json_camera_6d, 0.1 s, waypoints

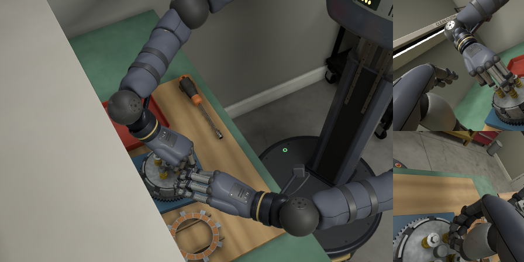R -45 75 1169, 0 57 82, 96 24 -17, 6, tips 17 37 124, 23 56 124, 6 59 125, -10 42 56, -22 41 51. L 15 130 1044, -56 23 80, 71 62 32, 96, tips 15 12 123, 21 -106 124, 4 -106 125, -13 -107 122, -28 -104 102. Base. Camera 1117, 0 -57 -82
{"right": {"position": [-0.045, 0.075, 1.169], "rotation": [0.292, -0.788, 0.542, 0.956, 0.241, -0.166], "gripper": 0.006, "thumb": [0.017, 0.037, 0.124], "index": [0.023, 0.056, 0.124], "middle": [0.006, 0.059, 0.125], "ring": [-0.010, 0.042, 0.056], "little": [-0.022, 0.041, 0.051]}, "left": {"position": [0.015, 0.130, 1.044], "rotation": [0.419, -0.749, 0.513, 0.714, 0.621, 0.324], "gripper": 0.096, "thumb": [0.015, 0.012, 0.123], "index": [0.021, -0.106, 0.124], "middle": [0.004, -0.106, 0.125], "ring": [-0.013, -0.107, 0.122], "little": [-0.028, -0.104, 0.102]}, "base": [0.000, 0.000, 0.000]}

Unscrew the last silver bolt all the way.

{"right": {"position": [-0.046, 0.077, 1.171], "rotation": [0.300, -0.787, 0.540, 0.954, 0.245, -0.173], "gripper": 0.000, "thumb": [0.017, 0.038, 0.123], "index": [0.023, 0.056, 0.124], "middle": [0.006, 0.058, 0.124], "ring": [-0.009, 0.041, 0.058], "little": [-0.021, 0.040, 0.052]}, "left": {"position": [0.015, 0.130, 1.044], "rotation": [0.418, -0.751, 0.511, 0.719, 0.617, 0.320], "gripper": 0.096, "thumb": [0.015, 0.012, 0.123], "index": [0.021, -0.106, 0.124], "middle": [0.004, -0.106, 0.125], "ring": [-0.013, -0.107, 0.122], "little": [-0.028, -0.104, 0.102]}, "base": [0.000, 0.000, 0.000]}
